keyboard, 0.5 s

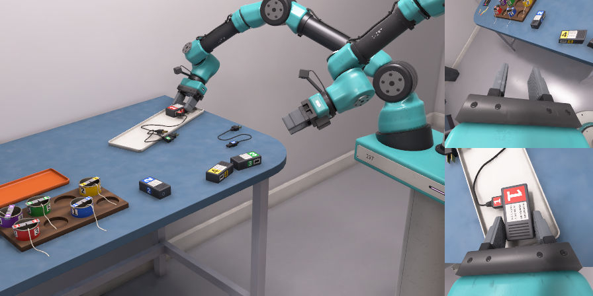R -147 847 2240, -47 70 -54, -75 0 66, 51. L 179 633 1538, -87 49 -9, 24 57 79, 39. Camera 875, 0 41 91, 100 0 0

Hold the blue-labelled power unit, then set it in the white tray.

R> d3 r15 w3 z6
